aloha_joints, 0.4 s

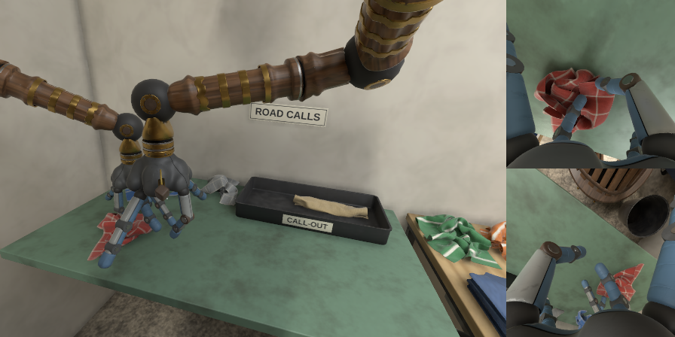R joints 10 74 -113 118 65 -79 34, 383 107 137, 0 0 -100, 17 99 0, 30, tips 0 -24 179, 146 0 157, 0 25 179, -145 0 159. L joints 62 74 -123 106 62 -65 -137, 551 322 32, 0 0 -100, 98 -21 0, 30, tips 0 25 179, 145 0 158, 0 -25 179, -146 0 157. Torso joints 479. Base. Camera -42 -196 485, 90 22 -36, 26 -96 6
[1.086, 1.288, -2.151, 1.858, 1.082, -1.132, -2.383, 0.15, 0.000, 0.025, 0.179, 0.145, 0.000, 0.158, 0.000, -0.025, 0.179, -0.146, 0.000, 0.157, 0.174, 1.296, -1.965, 2.065, 1.129, -1.373, 0.589, 0.15, 0.000, -0.024, 0.179, 0.146, 0.000, 0.157, 0.000, 0.025, 0.179, -0.145, 0.000, 0.159, 0.479, 0.000, 0.000, 0.000]

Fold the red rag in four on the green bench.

[1.085, 1.284, -2.153, 1.855, 1.079, -1.130, -2.383, 0.15, 0.000, 0.025, 0.179, 0.147, 0.000, 0.158, 0.000, -0.025, 0.179, -0.147, 0.000, 0.157, 0.174, 1.296, -1.965, 2.065, 1.129, -1.373, 0.589, 0.15, 0.000, -0.025, 0.179, 0.147, 0.000, 0.157, 0.000, 0.025, 0.179, -0.146, 0.000, 0.158, 0.479, 0.000, 0.000, 0.000]
